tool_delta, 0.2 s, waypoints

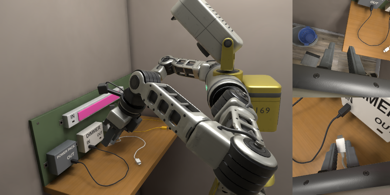R -189 542 1054, -56 75 -35, -54 0 84, 18. L -120 324 643, -52 82 24, 42 0 91, 28. Base. Camera 614, -2 31 95, 100 5 0

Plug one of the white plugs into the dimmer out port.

R500503490481501521491 L500500500 B500500500
